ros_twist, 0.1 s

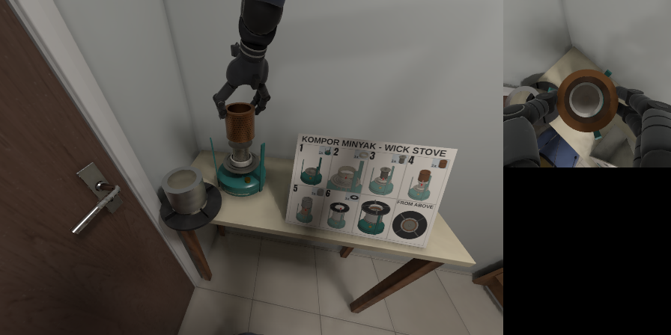R 676 120 313, 36 27 -89, 59 -81 0, 91, tips 0 -58 177, 15 56 178, -15 57 178. Base. Head 8 40. Camera 140 8 535, 76 10 -65, 13 -99 0

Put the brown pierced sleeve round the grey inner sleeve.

twist: {linear: {x: 0.001, y: 0.004, z: -0.057}, angular: {x: 0.00, y: 0.00, z: 0.00}}
gripper: {position: 0.076}
thumb: {thumb_x: 0.000, thumb_y: 0.000, thumb_z: 0.000}
index: {index_x: 0.000, index_y: 0.000, index_z: 0.000}
middle: {middle_x: 0.000, middle_y: 0.000, middle_z: 0.000}
cmd_vel: {linear: {x: 0.000, y: 0.000}, angular: {z: 0.00}}
head: {pan: 0.00, tilt: 0.00}
